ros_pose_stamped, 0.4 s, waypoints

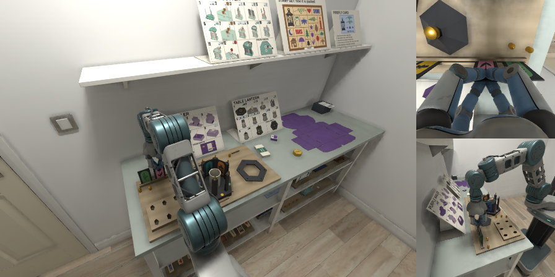R 659 -102 128, 0 0 -100, 84 55 0, 5, tips 0 -12 157, 12 0 157, 0 12 157, -11 0 157. Base. Camera 8 107 752, 63 -52 -58, -64 -77 0
pose: {position: {x: 0.6589, y: -0.1016, z: 0.1275}, orientation: {x: -0.475, y: -0.880, z: 0.001, w: 0.002}}
gripper: {position: 0.0050}
thumb: {thumb_x: 0.0000, thumb_y: -0.0121, thumb_z: 0.1572}
index: {index_x: 0.0122, index_y: 0.0000, index_z: 0.1572}
middle: {middle_x: 0.0000, middle_y: 0.0119, middle_z: 0.1570}
ring: {ring_x: -0.0114, ring_y: 0.0000, ring_z: 0.1575}
base: {forward: 0.0000, left: 0.0000, turn_left: 0.000}

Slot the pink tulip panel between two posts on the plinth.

pose: {position: {x: 0.6484, y: -0.1049, z: 0.1662}, orientation: {x: -0.491, y: -0.871, z: 0.000, w: 0.001}}
gripper: {position: 0.0000}
thumb: {thumb_x: 0.0000, thumb_y: -0.0018, thumb_z: 0.1517}
index: {index_x: -0.0026, index_y: 0.0000, index_z: 0.1481}
middle: {middle_x: 0.0000, middle_y: -0.0013, middle_z: 0.1495}
ring: {ring_x: 0.0049, ring_y: 0.0000, ring_z: 0.1480}
base: {forward: 0.0001, left: 0.0000, turn_left: 0.000}
